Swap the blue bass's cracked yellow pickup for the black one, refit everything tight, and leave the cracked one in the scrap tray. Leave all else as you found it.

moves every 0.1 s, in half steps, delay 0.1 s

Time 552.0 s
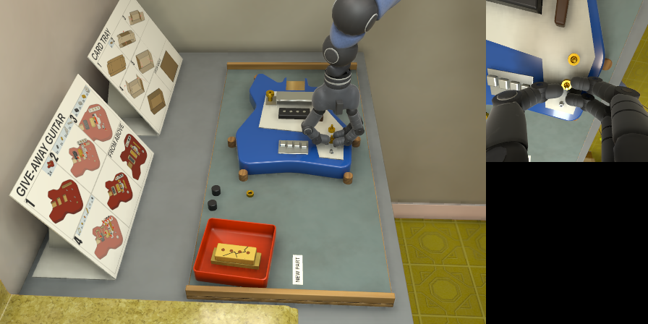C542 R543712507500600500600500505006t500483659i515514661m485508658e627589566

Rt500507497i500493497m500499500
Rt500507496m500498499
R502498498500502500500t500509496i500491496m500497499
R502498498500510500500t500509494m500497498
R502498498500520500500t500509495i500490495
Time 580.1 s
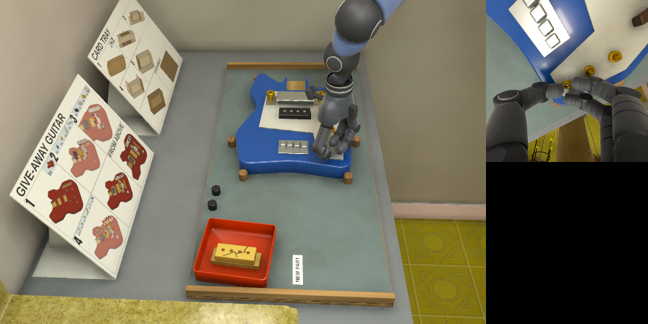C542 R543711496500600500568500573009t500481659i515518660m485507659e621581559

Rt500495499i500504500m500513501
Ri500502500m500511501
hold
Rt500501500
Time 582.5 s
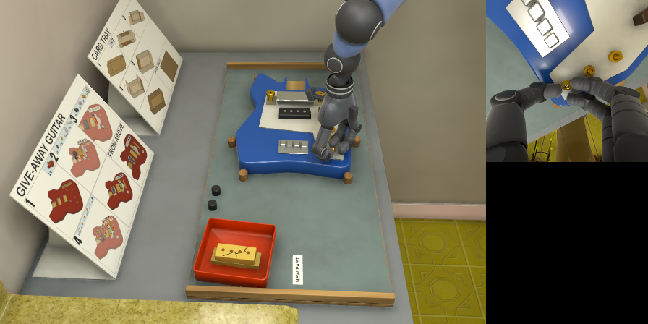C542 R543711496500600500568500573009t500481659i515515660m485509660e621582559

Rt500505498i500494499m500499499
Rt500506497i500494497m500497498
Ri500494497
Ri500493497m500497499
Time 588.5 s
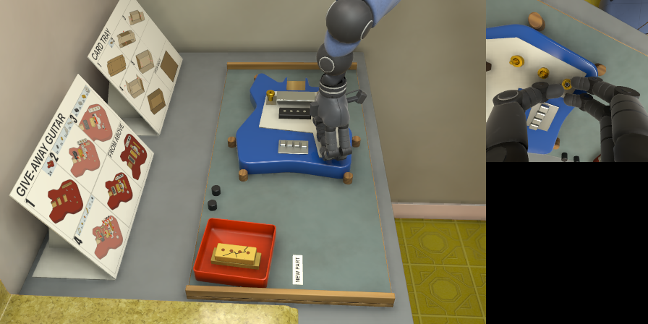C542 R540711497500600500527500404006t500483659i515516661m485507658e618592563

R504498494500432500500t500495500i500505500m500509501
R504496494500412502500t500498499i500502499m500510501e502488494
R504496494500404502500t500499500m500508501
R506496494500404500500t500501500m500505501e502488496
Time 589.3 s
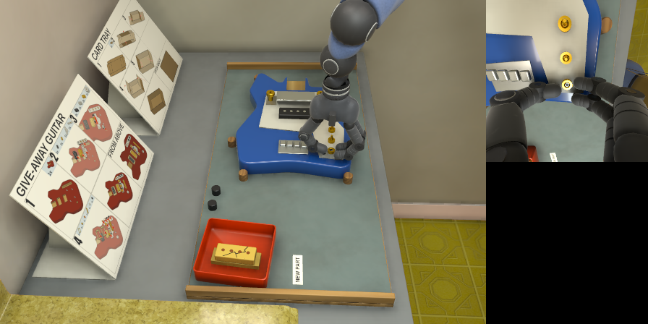C542 R542711496500600500600500503017t500480659i515519660m485519660e619585560

R506496498500406502500
R506496500500404500500e506490498
R506498500500420500500t500505500i500495500m500495500
R504498500500450500500
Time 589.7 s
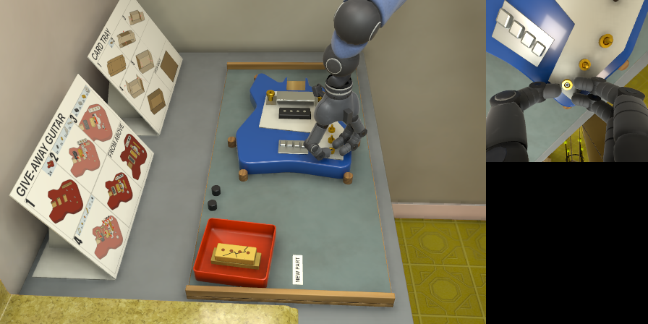C542 R543711496500600500579500561017t500480659i515519660m485519660e621583559

R502498500500476500500t500505500i500495500m500495500
Rt500499500i500495500m500495500
Ri500499500m500495500
Rm500495500
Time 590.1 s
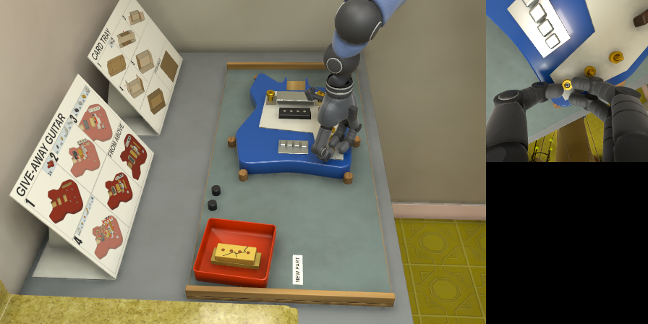C542 R543711497500600500568500573009t500483659i515515661m485512660e621583559

Rm500495500
R500498496500504500500t500502499i500497499m500500499
R500498496500514500500t500503499m500500499e498502500
R500498496500534500500t500504498i500496498
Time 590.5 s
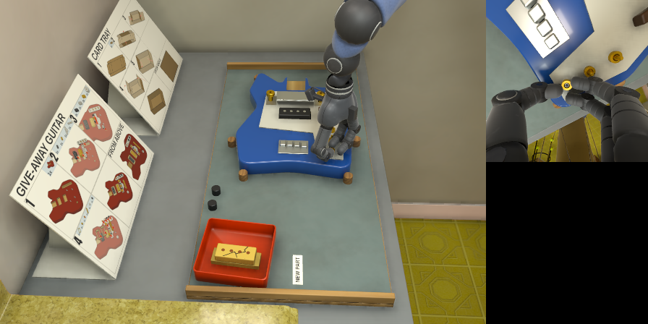C542 R543711497500600500572500570007t500482659i515515661m485509659e621582559

R498498494500564500500t500503499
R496498494500586500500t500503498e496518506
R496498494502596500500t500504498i500495498
R496498494502596500500m500499499
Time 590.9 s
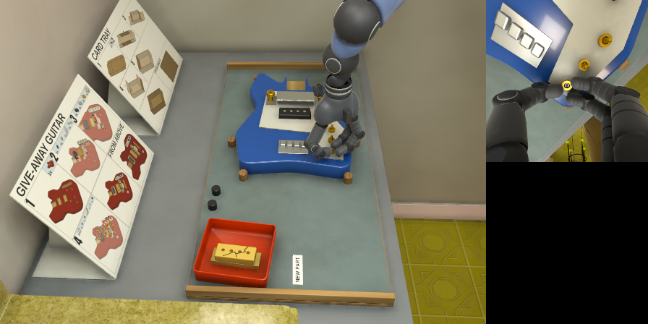C542 R542711496500600500596500528007t500483659i515515661m485509659e620585560

R494498496500596500500t500505497i500494497e496518508
R494498498500596500500t500506497i500493497m500498499
R496498498502596498500m500498499
R496498498500598498500e498520508
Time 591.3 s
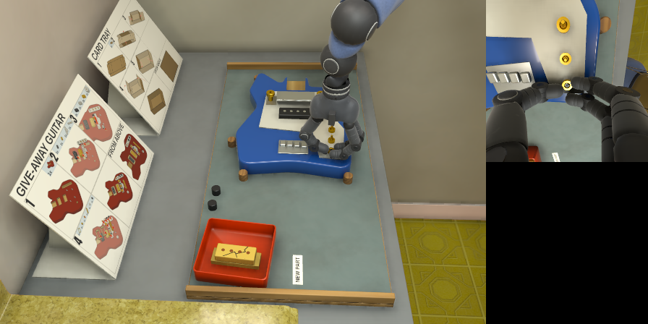C542 R541711496500600500590500457006t500483659i515515661m485508658e619589561

R496498500500598500500
R496498500502598500500t500505497e499520510
R498498500502580500500t500503499i500497499
R498498498500552500500t500499500i500501500
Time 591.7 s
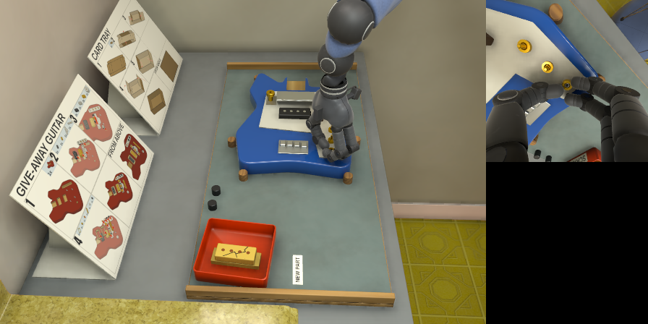C542 R540711497500600500534500406006t500483659i515515661m485507658e618592562

R500498498500520500500t500498500i500502500m500502500
R500498496500490500500t500497500i500504500m500504500
R502498494500458500500t500496500i500505500m500505500e500492496
R504496494500426500500t500498500i500503500m500509501
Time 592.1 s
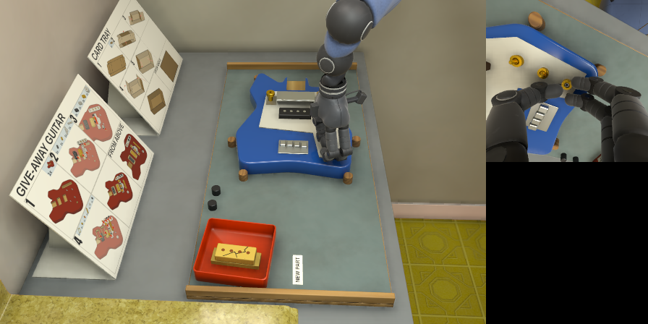C542 R540712497500600500532500405010t500481659i515517661m485509658e618592562

R504496494500410502500m500508502e502488496
R504496494500406502500i500500499m500507502
R506498494500404500500e502488496
R508498496498404500500
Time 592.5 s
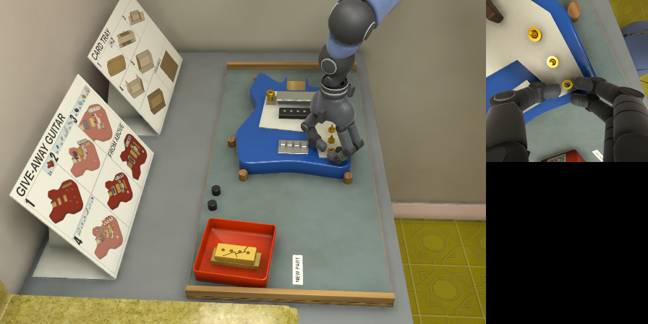C542 R540711496500600501584501446017t500479659i515519661m485517660e618588561

R508496496498404500500e508488498
R508496498500406500500e506484496
R508496498500404502500e506488496
R506498498500404500500e506490498
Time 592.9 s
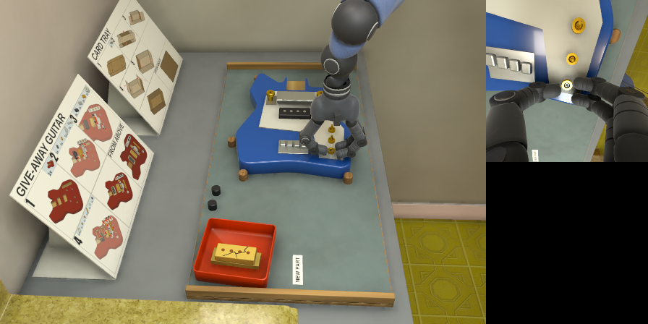C542 R542711496500600500599500515017t500479659i515519660m485518660e620585560

R506498500500406500500t500502500i500499500m500499500
R504496500498426500500t500506500i500495500m500495500e506492500
R504496500498456500500
R502498498500480500500t500505500i500495500m500495500
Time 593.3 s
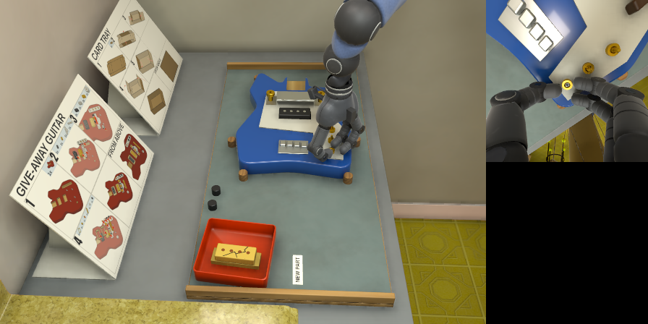C542 R543711496500600500570500571010t500483659i515516660m485515660e621582559

Rt500499499i500495500m500495500
Ri500500499m500495500
Ri500500499m500495500
Ri500499499m500499500
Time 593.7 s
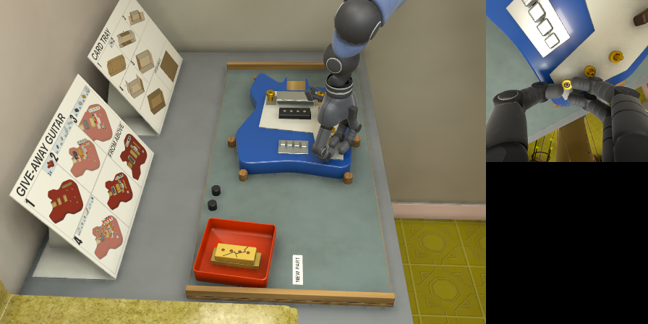C542 R543711496500600500569500573008t500482658i515515660m485510660e621582559

R500496496500506500500t500503499i500497499m500500499
R500496496500516500500i500496499m500500499
R498498496502540500500t500503499
R496498496502570500500t500503499m500499500e496514506
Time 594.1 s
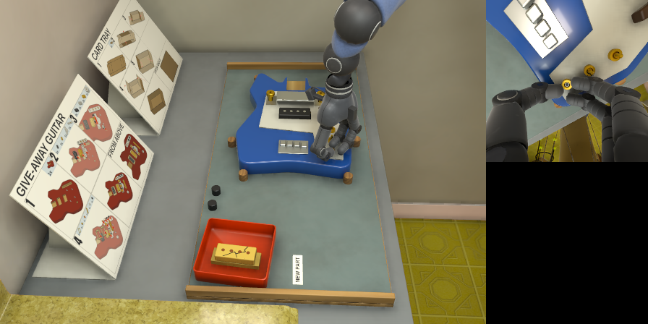C542 R543711496500600500579500562006t500483658i515515660m485509659e620583559

R496498496502590500500
R496498496502596500500i500495499e496520508
R496498496500596500500t500504498i500495498m500499499
R496498498500594500500i500494498m500498499e498518508
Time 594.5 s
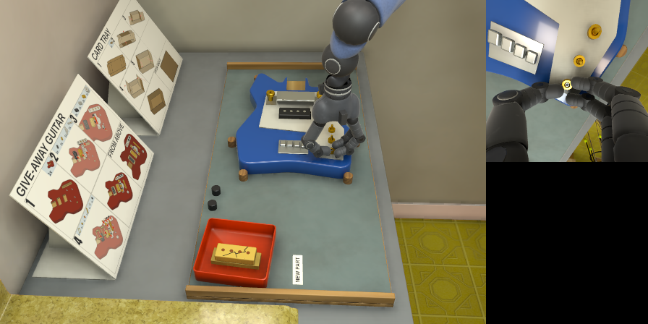C542 R542711496500600500600500497006t500483658i515515661m485508659e620586561

R496500498502594500500t500505497i500494497
R496500500502598500500t500506497m500498499e496518506
R496498500500600500500i500493497m500498499
R496498502500600500500
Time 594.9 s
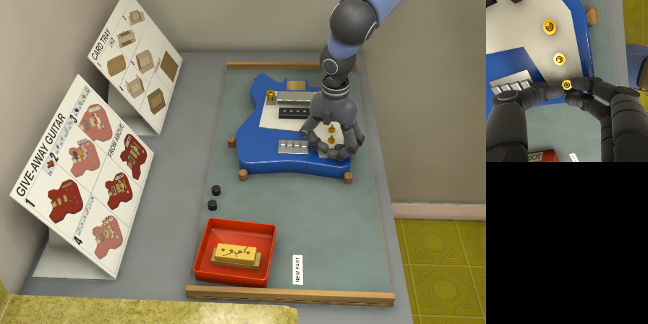C542 R540711496500600500578501438005t500484658i515515661m485507658e619589562

R498500502500596500500e498520508
R498498500502574500500t500502499i500497499m500501500
R500498498502544500500t500499500i500501500
R500500498500512500500t500498500i500502500m500503501
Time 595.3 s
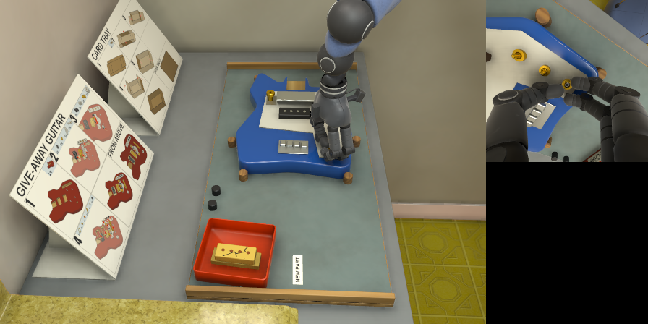C542 R540711497500600501526501403005t500483658i515515661m485506658e618592563

R502500496500486500500t500497500i500504500m500504501
R502498494500452500500t500495500i500505500m500505500e502494498
R504496494500422500500m500509501
R504496494500408500500t500499500i500501500m500509501e502488496
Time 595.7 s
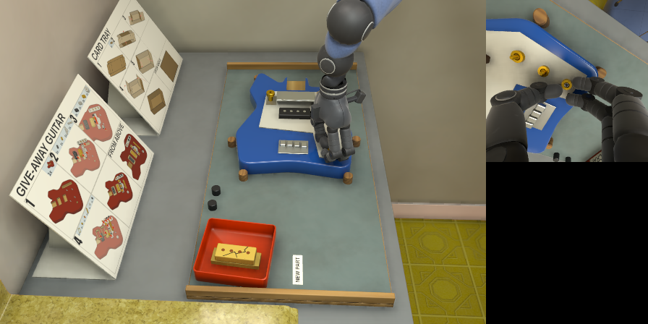C542 R540712497500600500548500412013t500479658i515519661m485510658e618591562

R506496492498404500500
R506498494498404500500m500504501e504488496
R508498496500404500500
R508496496500404502500
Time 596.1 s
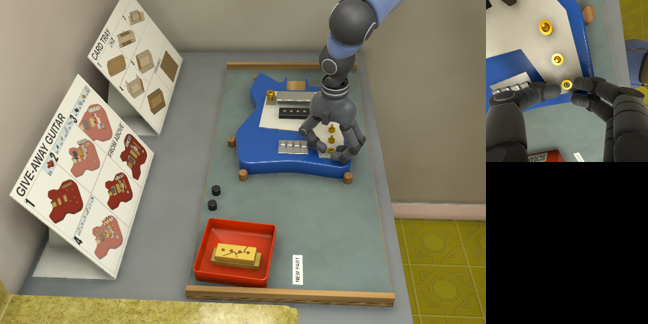C542 R541712496500600500596500474017t500479658i515519660m485519660e619587560

R508496496498404502500e508488498
R506498500498404500500e506484496
R506496500500404500500
R506496500500406500500t500503500i500497499m500498500
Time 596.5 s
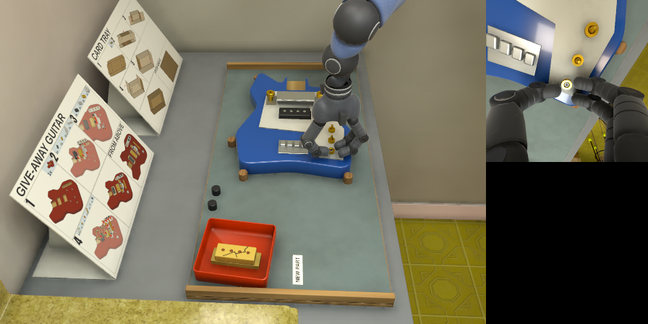C542 R543712496500600500589500545017t500479658i515519660m485519660e620584560

R504496500500432500500t500505500i500494499m500495500e504492498
R502498500500462500500t500505500
R502498498500484500500t500504500i500495500m500495500
Rt500499500i500500501m500495500
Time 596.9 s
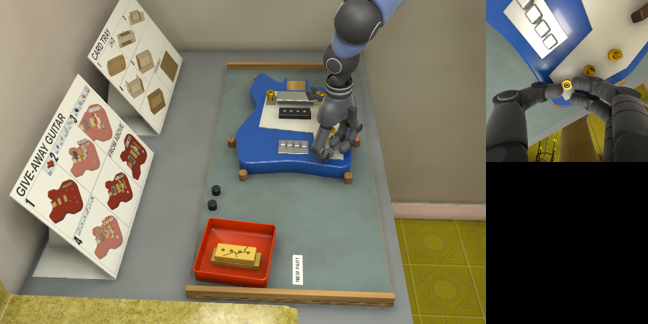C542 R543711496500600500568500573009t500483659i515515660m485514660e621582559

hold
Ri500500499m500495500
Rm500495500
R500498496500508502500t500503499i500498499m500500499
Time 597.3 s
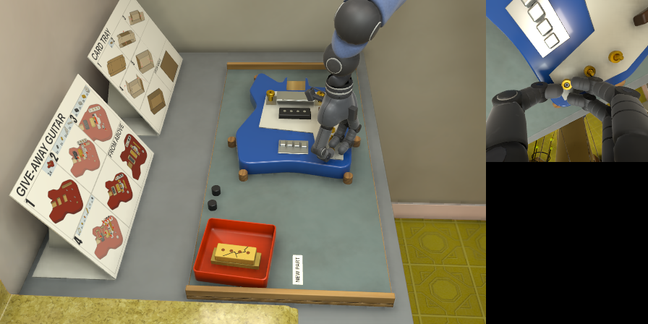C542 R543712496500600500569500573008t500482659i515515660m485509660e621582559

R500498496500520502500t500505498i500495499m500499499
R498496496500546500500t500507497i500494498m500498498
R498498494500576498500t500505497m500498499e494514504
R496498494502592498500t500506497i500493497m500498499
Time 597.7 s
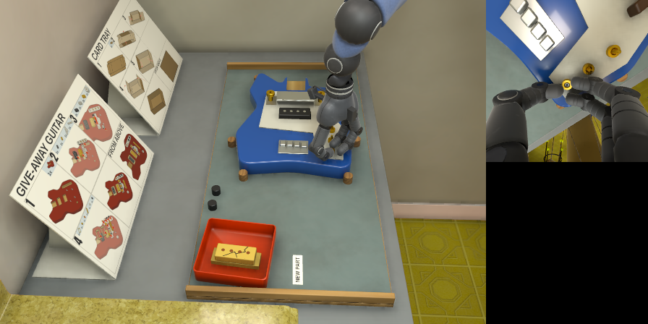C542 R543711496500600500585501553006t500483659i515515661m485507659e620584560

R496498496502594500500
R496498496502594500500e497520510
R496498498502594500500
R496498498500596500500e496518506
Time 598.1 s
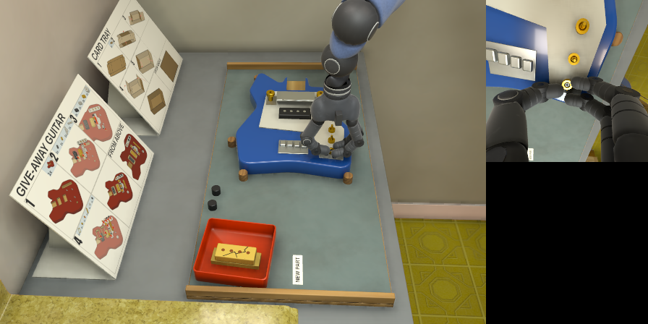C542 R541711496500600500599500485005t500483659i515515661m485506658e619587561

R496498500500598500500t500507496i500492496m500499499
R496498500502598500500e498520508
R498498502502600500500
R498498502500594500500t500505497i500494497m500499500e500518508
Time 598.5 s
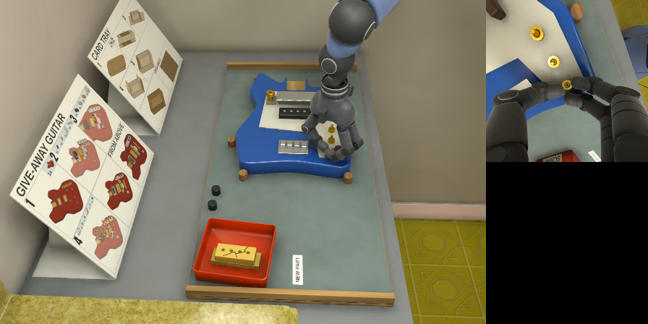C542 R540711497500600501563501423005t500483659i515515661m485506657e619591562

R500498500500570500500t500502499i500498499m500500501
R500498498500540500500t500499500i500501500m500501500
R500498496500506500500t500498500i500503500m500503500
R502498496500478500500t500496500i500504500m500505500
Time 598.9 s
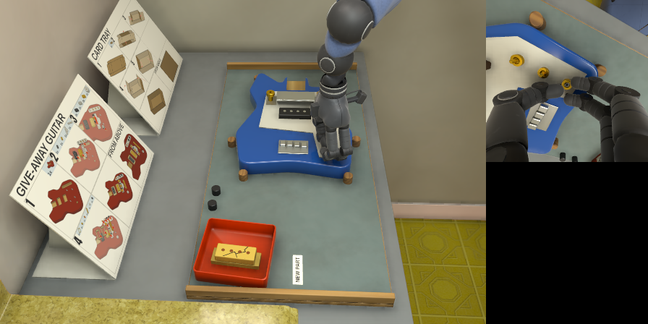C542 R540711497500600500524500403005t500483659i515515661m485506658e619592563

R504498494500446500500t500495500i500505500m500505500e500492496
R504498494500418500500t500497500i500503500m500509502
R504496494500406500500t500499500i500501500m500509502
R504496494500404500500t500501500e502488496
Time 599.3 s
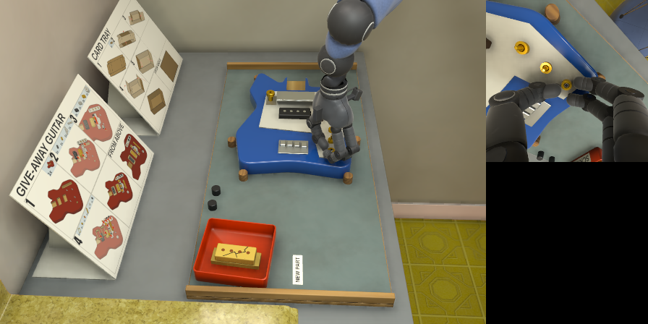C542 R540711496500600500572500431017t500478659i515520661m485515659e618590562

R506498494498404502500i500499499
R508498494498404500500e506486496
R508496498500404500500e506484496
R506496498500406502500e506486496
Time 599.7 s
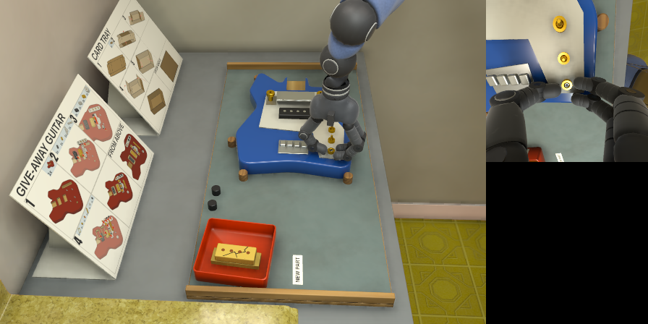C542 R542711496500600500600500496017t500479659i515519660m485518660e619586560

R508498498500406502500
R508496500500404500500
R506496500498410500500t500505499i500496500m500496500e506490498
R502498500498438500500t500506499i500495500
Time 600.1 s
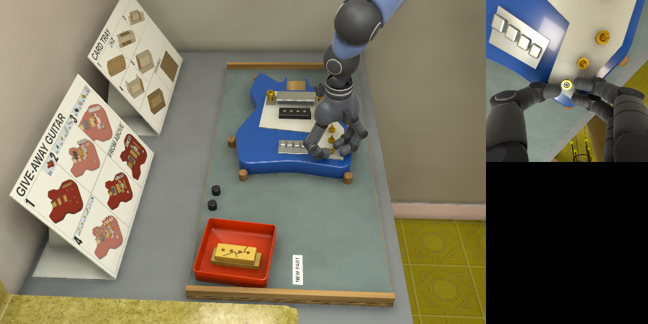C542 R543711496500600500579500562016t500480659i515518660m485518660e621583559

R502498500500468500500m500496500
R502498498500488500500t500499500i500495500m500496500
Ri500500499m500496501
Rm500496501
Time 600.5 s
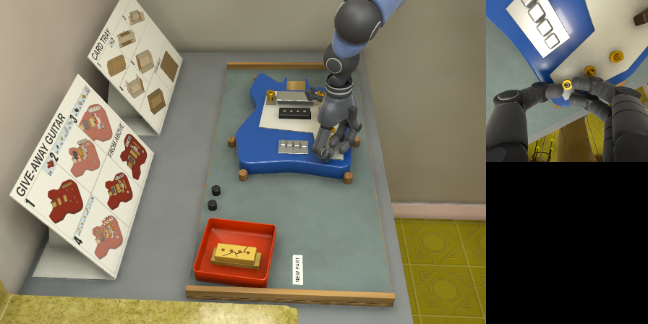C542 R543711496500600500569500573009t500483659i515515661m485513660e621582559

Ri500501500m500495500
Rt500501500m500500499
R500496496502508500500t500503499i500498500m500499499
R498496496502524500500t500506497i500495498m500498498
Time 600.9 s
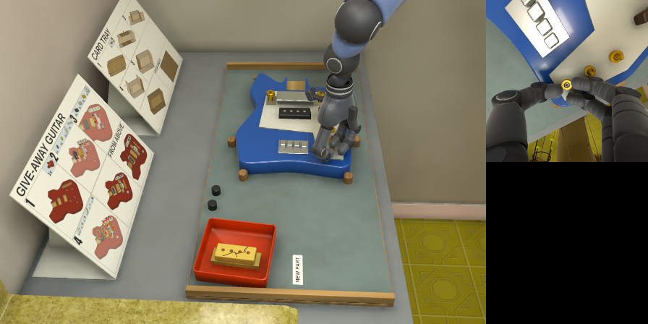C542 R543712496500600500570500571008t500483658i515516660m485510660e621582559

R498498496500554500500t500506497i500494498m500496498
R496498496500580500500e498518508
R496498496502592500500i500494497
R496498496502596500500t500506498i500493497m500498500e496516506
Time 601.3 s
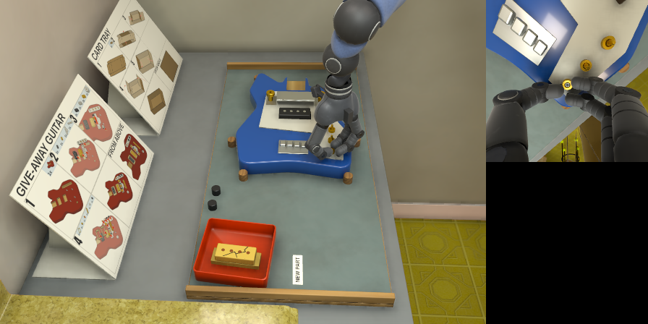C542 R542711496500600500597500526005t500484658i515516660m485507658e620585560

R496498498500596500500
R496498498500596500500m500499500e496522508
R496500498502596498500
R496500500502596498500e494518506
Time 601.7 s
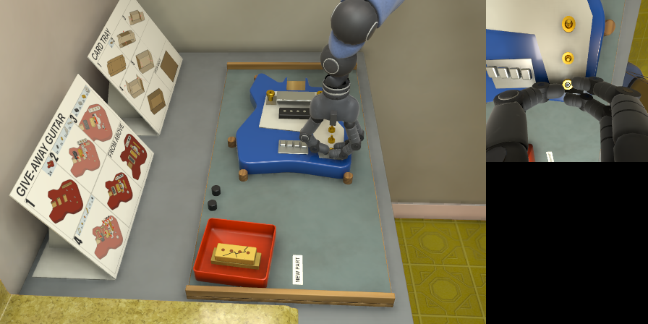C542 R541711496500600500589500455004t500484658i515516661m485505658e619588561

R498500500500598500500
R498500500500600500500e501520510
R500500500502590500500t500503498i500495498
R500500498502564500500t500501500i500499500
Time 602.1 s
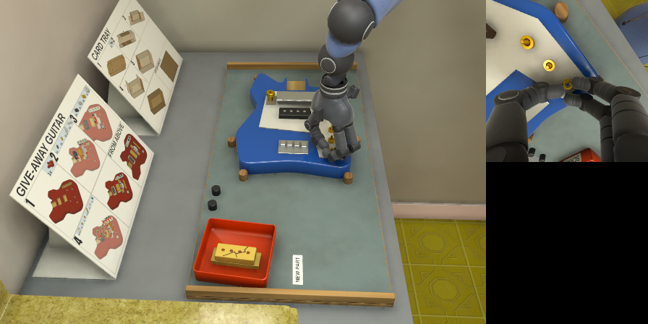C542 R540711497500600500544500410004t500484659i515516661m485505658e619591562

R500500498500532500500t500499500i500501500m500501500
R502500496500500500500t500498500i500503500m500503500
R502500494500472500500t500496500i500505500m500504500
R502498494500438500500t500495500i500506500m500508500e500490496
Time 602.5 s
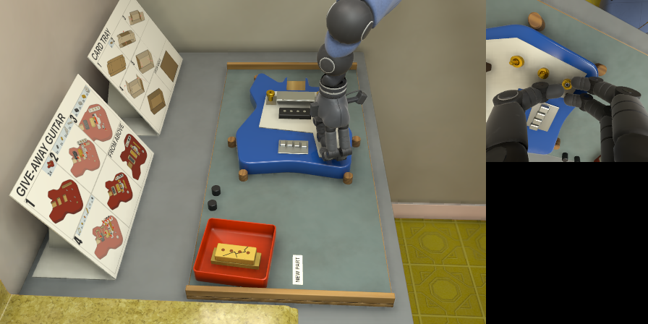C542 R540712497500600500533500406008t500482658i515518661m485508658e618592563

R504498494500414500500t500495500i500502500m500510501
R506496492500406500500t500499500m500509502e500486494
R506496494498406500500e504486496
R506496494498404500500i500499499m500503501
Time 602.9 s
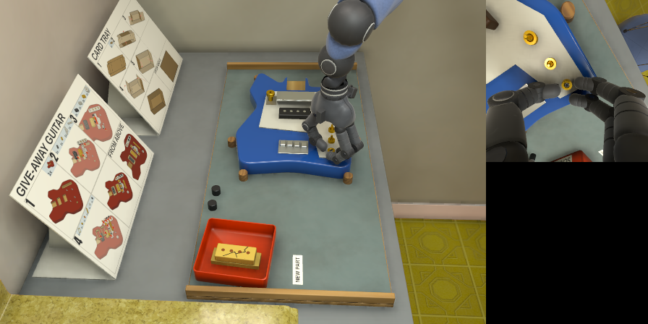C542 R541712496500600501580500440018t500478659i515520661m485517659e618588561

R508496496498404500500e506490498
R508496496500402502500e506488496
R506496498500404502500e508488498
R506498500500406500500
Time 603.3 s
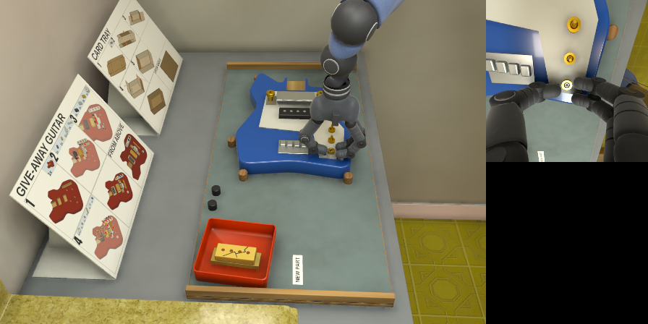C542 R542711496500600500598500518017t500479659i515519660m485519660e620585560

R506498500498406500500e506490498
R506498500498414500500t500505500i500495500m500495500
R504496500500442500500
R502498498500472500500t500505500
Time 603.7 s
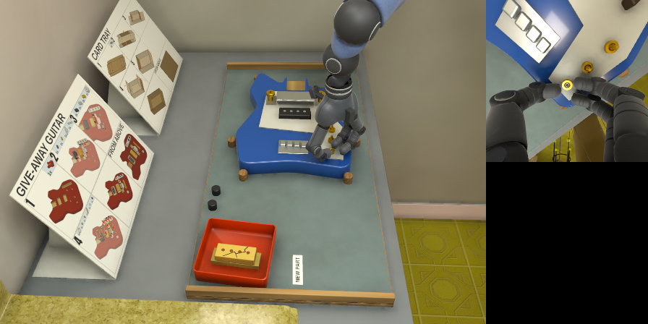C542 R543712496500600500572500570011t500483659i515516660m485516660e621583559

Rt500504500i500495500m500495500
R502498498500498500500t500498500i500499500m500495500
hold
Ri500500499m500495500
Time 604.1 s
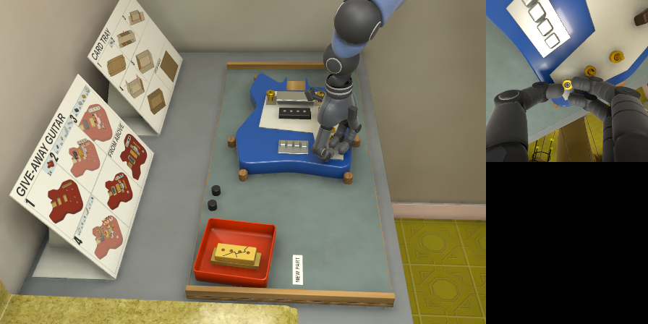C542 R543711496500600500568500573008t500483659i515515661m485511660e621583559

Rt500502499i500498499m500500499
Rt500505498i500497499m500500499
R500496498500502502500
R500496498500510502500i500496499m500499500
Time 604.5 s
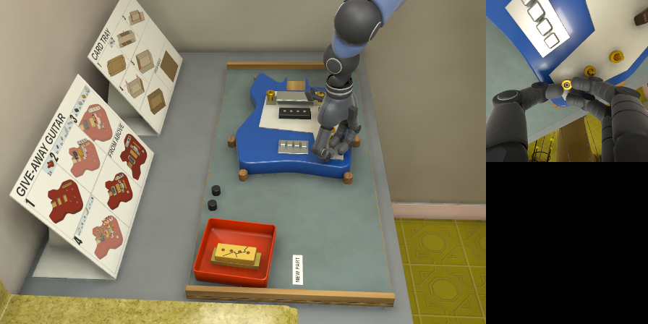C542 R543712496500600500569501573006t500483659i515515660m485509659e621583559

R500498496502524500500t500504498i500495498
R498498496502552498500t500505498e492508500
R496498494500580500500t500506497i500494497m500498499
R496498496500594500500m500498499e498518508
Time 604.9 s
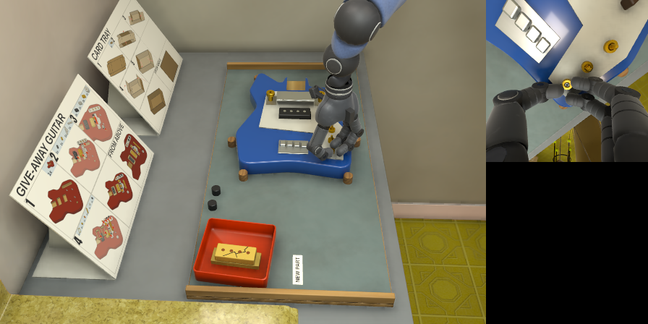C542 R542712496500600500591500542006t500484659i515515661m485508659e620584560

R496498496500596500500t500506497i500493497m500498499
R496498498502594500500
R496498498502594500500e494518506
R496498500500596498500
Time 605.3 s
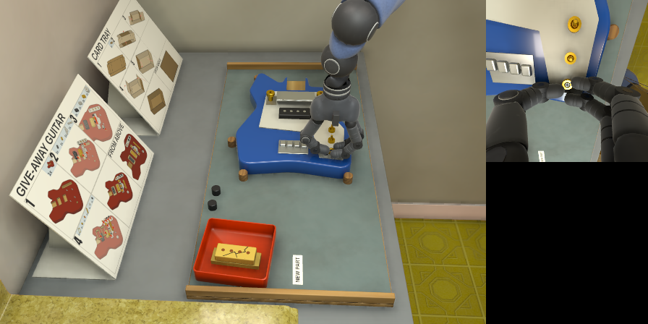C542 R541711496499600500596501472005t500484659i515515661m485506658e619587561

R496498500500598498500e498518508
R498498500502598500500
R498498502502598500500e500520508
R498498502500590500500t500504498i500495498
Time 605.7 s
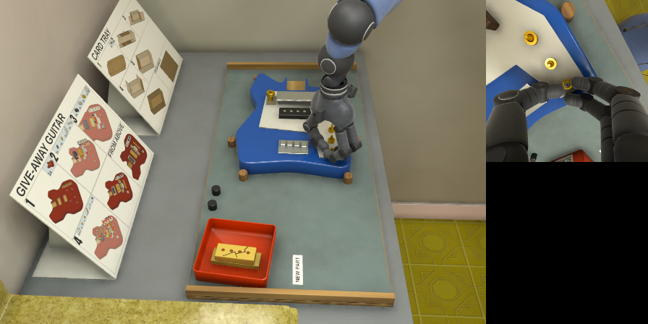C542 R540711497500600500552500415005t500484659i515515661m485506658e618591562

R500498500500564500500t500501500i500499500
R500498498500534500500t500499500i500501500m500501500
R502498496500500500500t500497500i500503500m500503500e498498498
R502498494500470500500t500496500i500505500m500504500
